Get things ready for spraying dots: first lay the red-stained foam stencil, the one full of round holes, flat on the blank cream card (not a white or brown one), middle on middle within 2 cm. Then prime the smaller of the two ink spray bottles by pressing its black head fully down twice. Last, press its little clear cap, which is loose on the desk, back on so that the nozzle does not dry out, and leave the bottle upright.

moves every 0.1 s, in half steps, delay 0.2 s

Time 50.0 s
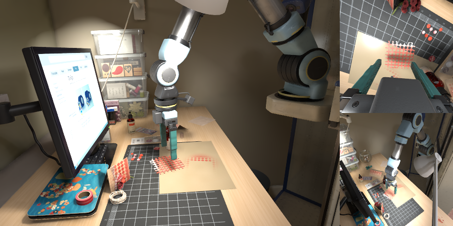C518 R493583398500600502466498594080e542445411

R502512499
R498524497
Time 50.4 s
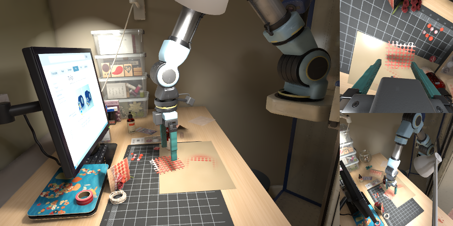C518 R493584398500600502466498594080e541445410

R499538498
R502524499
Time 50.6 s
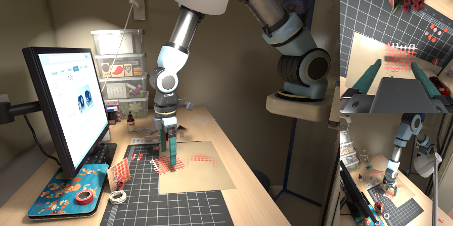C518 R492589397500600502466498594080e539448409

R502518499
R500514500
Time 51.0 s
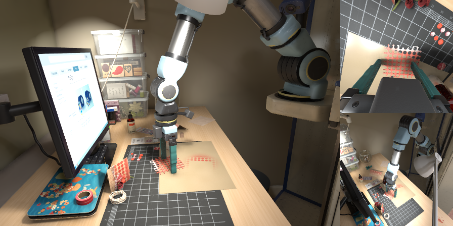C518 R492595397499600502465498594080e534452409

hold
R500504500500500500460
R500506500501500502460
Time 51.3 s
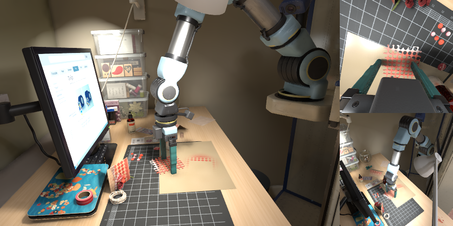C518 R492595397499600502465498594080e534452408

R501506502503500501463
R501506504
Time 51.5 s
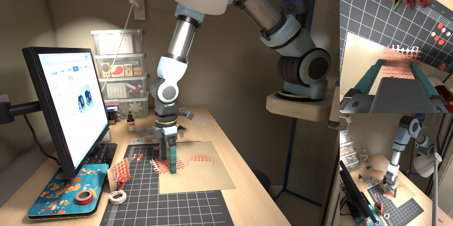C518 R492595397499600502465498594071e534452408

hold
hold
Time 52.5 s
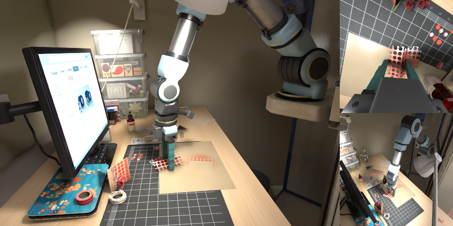C518 R492593397498600504465496594045e535452406

R501486502
R500488500500500500497
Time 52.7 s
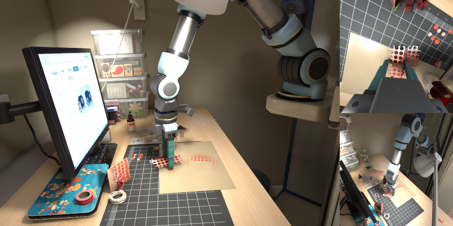C518 R492591397498600504465496594041e537450407

hold
hold
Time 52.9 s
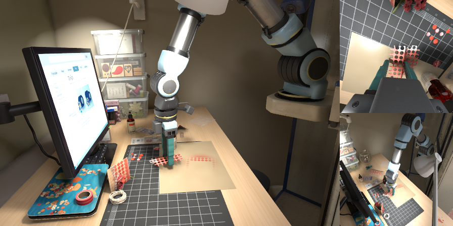C518 R492590397499600504465496594040e537450407

hold
hold
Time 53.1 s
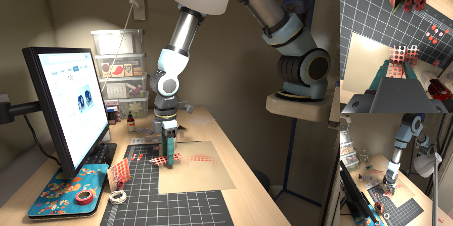C518 R492590397498600504465496594040e538449407

hold
R504486502
R508470504500498500500
R517446508501496502500
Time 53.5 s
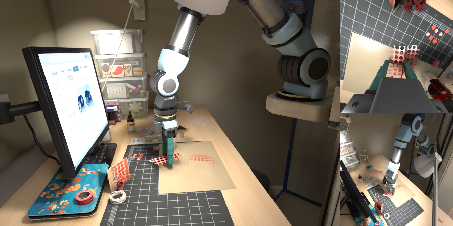C518 R492589397499600504465496594040e538449407

R527426511502494503500
R541414518504492502500
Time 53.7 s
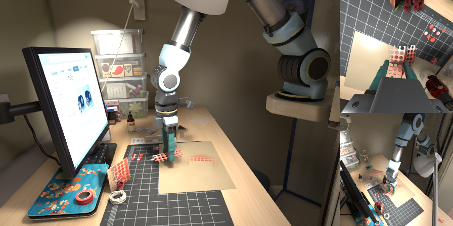C518 R493585398498600504464496593040e540447408

R550414524503490501500
R562416531503490501500
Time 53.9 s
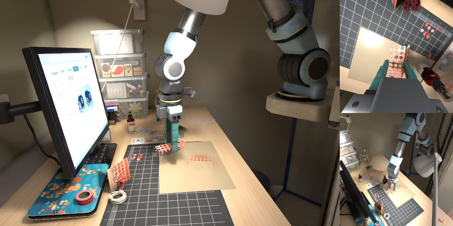C518 R497577399497600505462494592040e547441409

R568426537504492502500
R572436546506492501500
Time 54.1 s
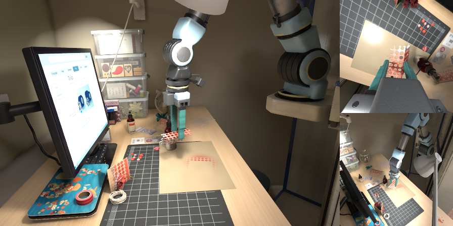C518 R503567402496600506458493591039e556435412

R572446558506492501500
R567460571504490502500
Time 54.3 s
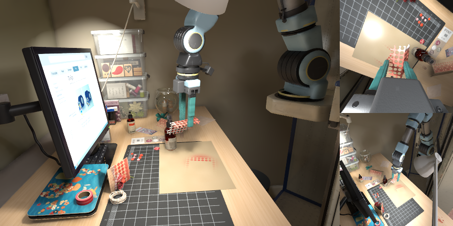C518 R510560406494600507456491589039e568429415

R557472585504490502500
R537488595503492501500
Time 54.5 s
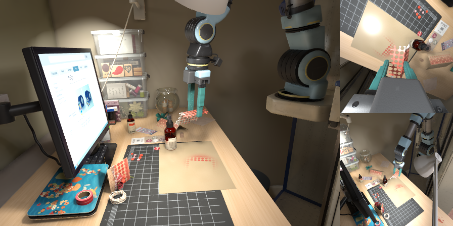C518 R518554413493599509453489588039e579425417

R520502602504492499500
R505516605506492501500
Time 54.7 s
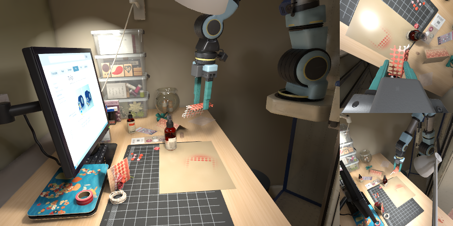C518 R523552422492599510450488586039e588423420

R501524605504490502500
R499530604504490502500
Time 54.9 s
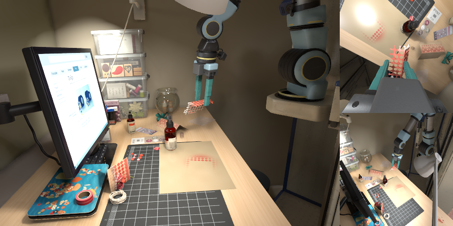C518 R525553434492599511447486584039e590423422

R501534603505492504500
R506538599505492504500
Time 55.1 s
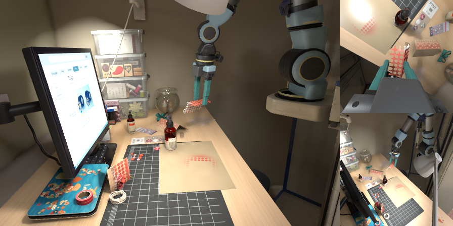C518 R525556445490599511444485582039e587423424

R515542598506490501500
R523544595506490501500
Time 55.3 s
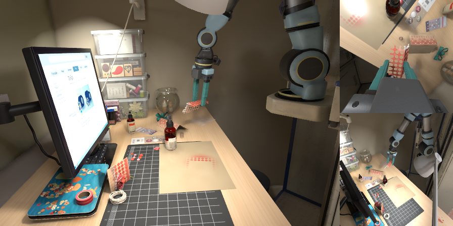C518 R525560456489599513442483580039e582424427

R528546592505490504500
R534546590505492504500
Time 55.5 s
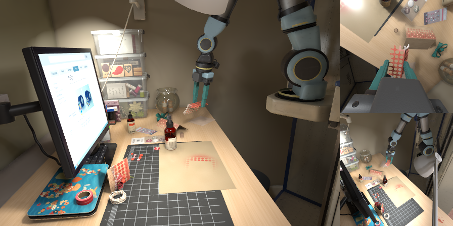C518 R527565467488598514439482577039e577426432

R537546588505492504500
R539544580504492502500
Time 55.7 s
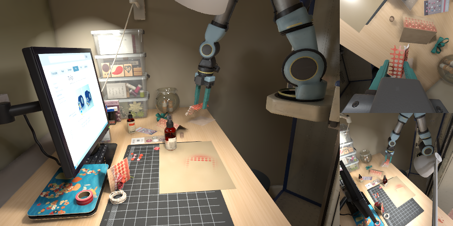C518 R530570477486598515437480575039e574428439

R538538568504492502500
R528528549
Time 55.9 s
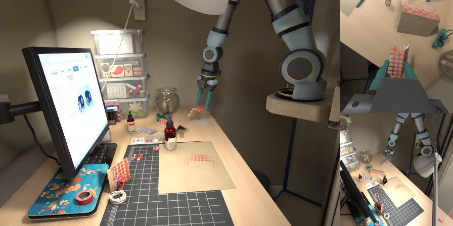C518 R534575486484597516435478572039e572431448

R517516529501496502500
R509506513
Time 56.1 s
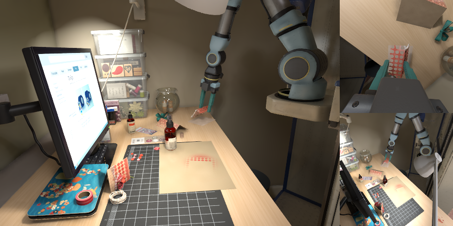C518 R538579493484597517433477570039e573434457

R503500505
hold
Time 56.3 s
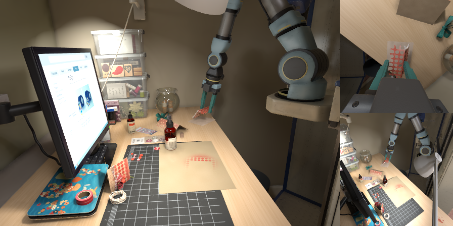C518 R539581496483597516432476569039e574435461

hold
R498504501504500502500
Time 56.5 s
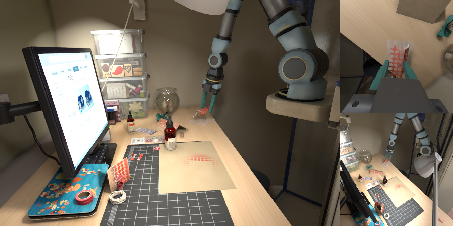C518 R539581496483597517432476569039e574436462

R498512504506500506500
R496522505510502508500
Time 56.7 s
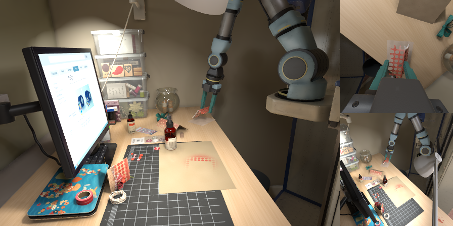C518 R539581496483597517432476569039e574436462

R496528505511502509500
R501532497
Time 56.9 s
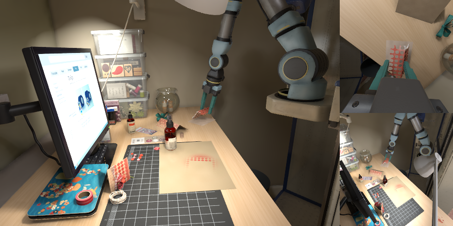C518 R539583497480596520433472569039e572436462

R509532492
R509526492
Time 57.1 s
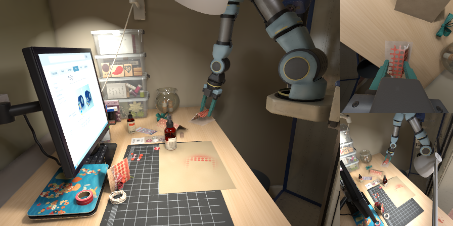C518 R538586497477595524434467568039e568439463

R506520494
R503512498
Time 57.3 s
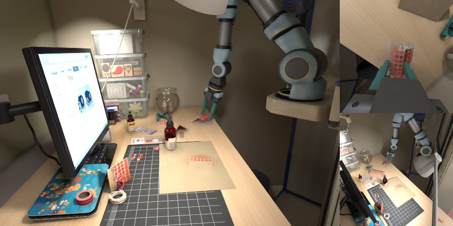C518 R539589496477594524434467568039e565441465

hold
hold
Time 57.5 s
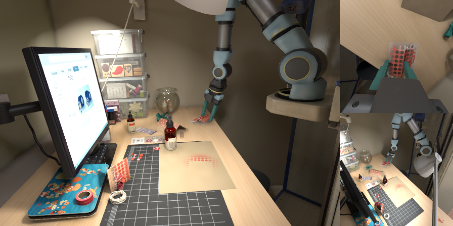C518 R540592495477594524434467568039e563443466

hold
R500498500501500502518
hold
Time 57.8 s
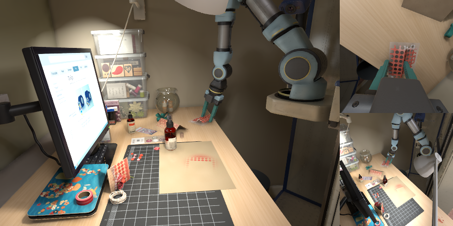C518 R540592495477594524434467568039e562443466

R500490500
R500480500
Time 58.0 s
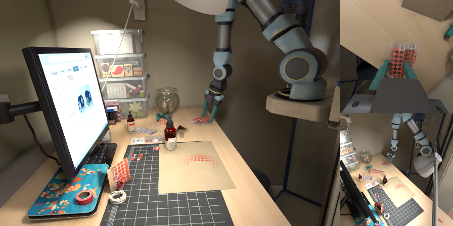C518 R540592495477594524434467568044e562443466

R500470500
R500468500
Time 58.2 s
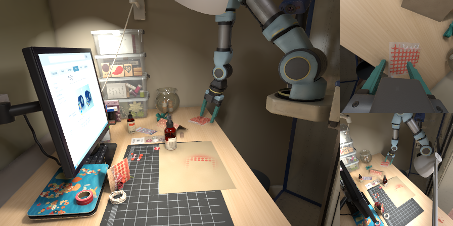C518 R540592495477594524434466568057e563443466

R500478500
hold
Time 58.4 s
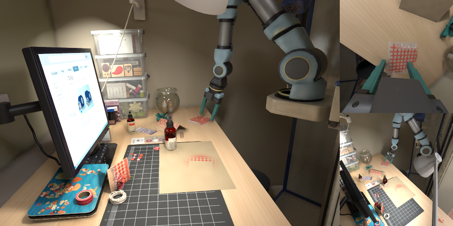C518 R540588496477594524435466568057e565440464

hold
hold
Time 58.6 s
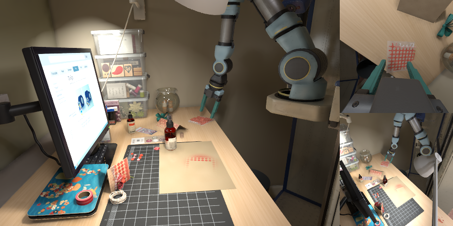C518 R540585496477594524435466568057e567439462

hold
hold
R500500500
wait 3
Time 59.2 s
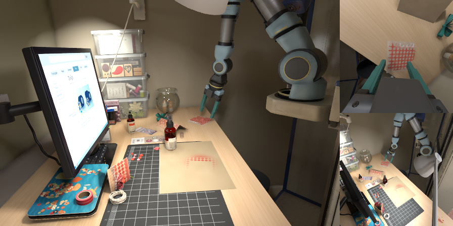C518 R540586496477594524434466568057e567439462

R489490498499500498460
R476480497498500497460
R454466492495498496460
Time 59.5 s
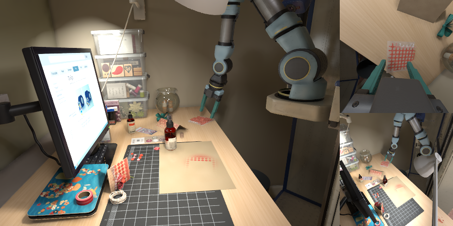C518 R540586496477594524434466568057e567439462

R435456488494500494460
R417452483493500493463
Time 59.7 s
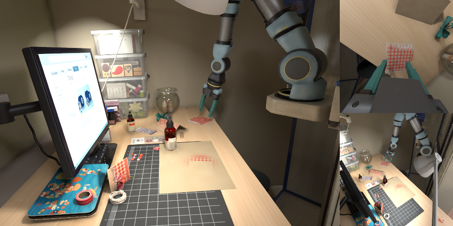C518 R537584495478595523434468568046e567437460

R406454478493500493500
R402462476493500493500
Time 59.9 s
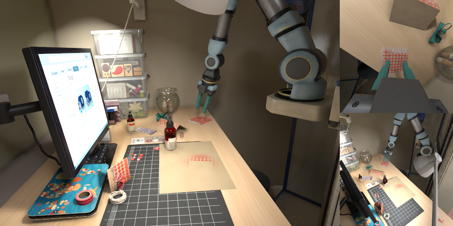C518 R530579494479596521433471568028e568436456

R400470473493500493500
R398476469493500493500
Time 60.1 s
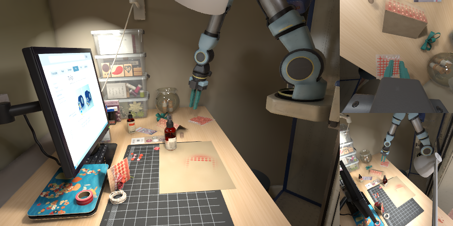C518 R520574492482597518433474569010e566435452

R397480468493500493500e449524481
R397482468493500493500
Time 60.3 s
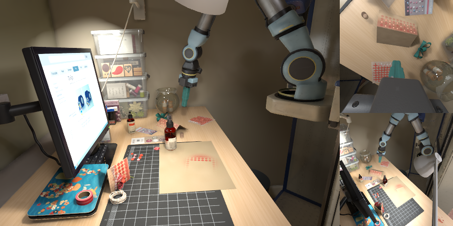C518 R509571489485598516432478570000e562436449

R398480469493500493500
R399478471493500493500
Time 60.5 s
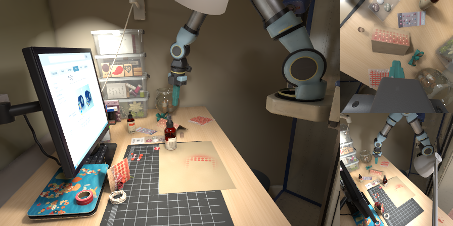C518 R498569485488598513431482570000e557438447

R397476472491500494500
R397472472491500494500
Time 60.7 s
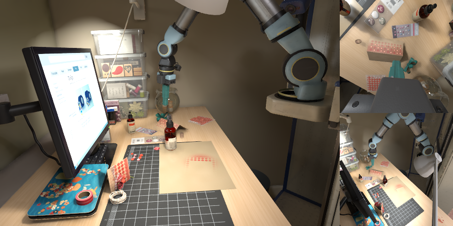C518 R487566482491599510431487571000e551442446

R400472473494500494500
R403476473494500494500
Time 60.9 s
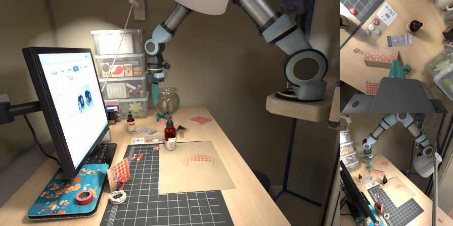C518 R475564479494600507430491571000e545446446

R412480477494500494500
R436488483495500496500
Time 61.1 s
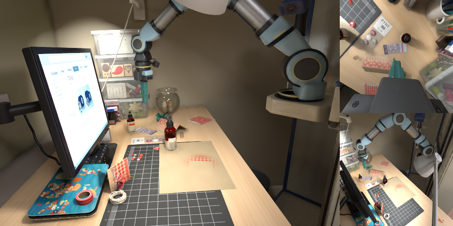C518 R467562476496600504430494571000e539451446

R461494488
R482496495
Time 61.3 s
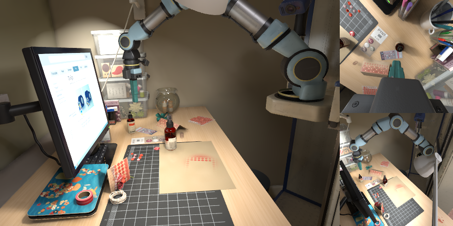C518 R455559473499600502430498571000e533458446

hold
hold
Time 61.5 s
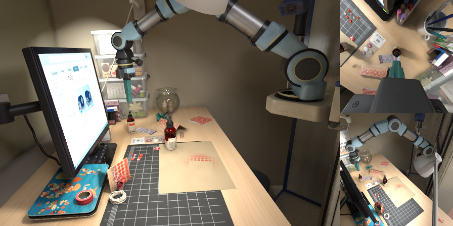C518 R450558471500600500430500571000e530461446

hold
hold
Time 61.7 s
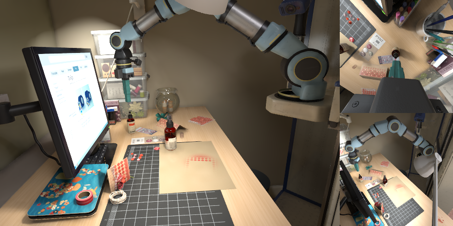C518 R450558471500600500430499571000e529462446

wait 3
R503508501
R503520501499500498500
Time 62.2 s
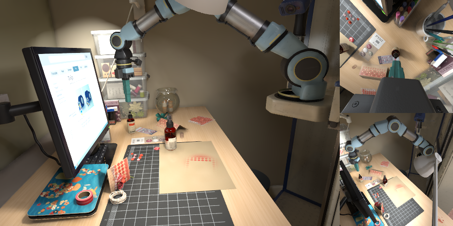C518 R450558471499600501430499571000e530461446

R502538499
R503548498
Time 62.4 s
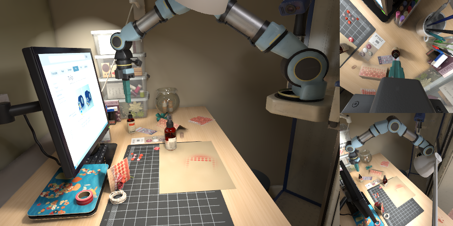C518 R450560471500600500430499571000e529462446

R503546498
R503536498
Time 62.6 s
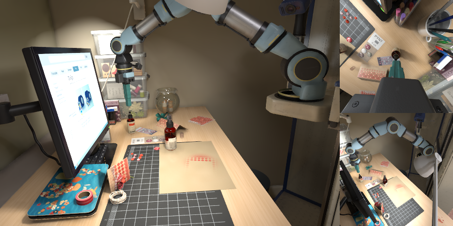C518 R450564471500600500430500571000e528464447

R503532498
R506534498
